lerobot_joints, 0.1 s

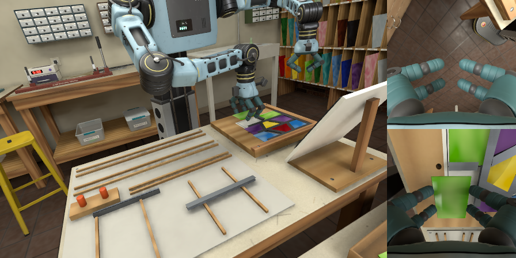R joints 48 14 -81 100 50 -94 95, 349 23 885, 0 0 -100, 97 -25 0, 49, tips 19 -33 117, 19 33 117, -19 33 117, -19 -33 117. L joints 107 77 -124 118 -95 73 -109, 397 332 979, 0 0 -100, -86 -51 0, 20, tips 19 18 109, 19 -18 109, -19 -18 109, -19 18 109. Torso joints 795. Base. Camera 818 -554 1211, -74 52 -43, 62 77 -13
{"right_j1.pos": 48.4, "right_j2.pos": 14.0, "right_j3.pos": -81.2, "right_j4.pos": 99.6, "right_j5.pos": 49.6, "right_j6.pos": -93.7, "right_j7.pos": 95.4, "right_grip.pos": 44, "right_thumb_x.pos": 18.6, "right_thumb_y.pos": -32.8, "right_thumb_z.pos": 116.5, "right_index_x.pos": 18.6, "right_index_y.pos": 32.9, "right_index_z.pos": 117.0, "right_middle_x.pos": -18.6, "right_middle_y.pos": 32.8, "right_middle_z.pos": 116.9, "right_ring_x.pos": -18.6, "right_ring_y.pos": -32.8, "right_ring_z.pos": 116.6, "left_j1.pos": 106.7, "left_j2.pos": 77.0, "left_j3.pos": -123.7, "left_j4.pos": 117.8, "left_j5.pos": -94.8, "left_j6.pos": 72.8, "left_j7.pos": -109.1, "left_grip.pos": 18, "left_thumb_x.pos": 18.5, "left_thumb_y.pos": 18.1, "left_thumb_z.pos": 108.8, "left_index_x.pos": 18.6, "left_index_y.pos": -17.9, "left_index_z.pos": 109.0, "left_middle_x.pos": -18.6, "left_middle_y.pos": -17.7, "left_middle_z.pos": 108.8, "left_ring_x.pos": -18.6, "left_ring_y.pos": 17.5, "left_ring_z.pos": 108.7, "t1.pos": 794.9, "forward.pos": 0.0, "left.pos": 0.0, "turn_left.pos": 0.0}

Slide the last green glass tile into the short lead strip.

{"right_j1.pos": 48.1, "right_j2.pos": 13.9, "right_j3.pos": -81.6, "right_j4.pos": 98.8, "right_j5.pos": 49.2, "right_j6.pos": -92.9, "right_j7.pos": 95.0, "right_grip.pos": 31, "right_thumb_x.pos": 18.6, "right_thumb_y.pos": -30.4, "right_thumb_z.pos": 116.2, "right_index_x.pos": 18.6, "right_index_y.pos": 27.3, "right_index_z.pos": 115.4, "right_middle_x.pos": -18.6, "right_middle_y.pos": 27.9, "right_middle_z.pos": 115.4, "right_ring_x.pos": -18.6, "right_ring_y.pos": -27.8, "right_ring_z.pos": 115.2, "left_j1.pos": 106.7, "left_j2.pos": 77.0, "left_j3.pos": -123.7, "left_j4.pos": 117.8, "left_j5.pos": -94.8, "left_j6.pos": 72.8, "left_j7.pos": -109.1, "left_grip.pos": 18, "left_thumb_x.pos": 18.5, "left_thumb_y.pos": 18.0, "left_thumb_z.pos": 108.8, "left_index_x.pos": 18.6, "left_index_y.pos": -18.0, "left_index_z.pos": 108.9, "left_middle_x.pos": -18.6, "left_middle_y.pos": -17.7, "left_middle_z.pos": 108.7, "left_ring_x.pos": -18.6, "left_ring_y.pos": 17.6, "left_ring_z.pos": 108.6, "t1.pos": 794.9, "forward.pos": 0.0, "left.pos": 0.0, "turn_left.pos": 0.0}
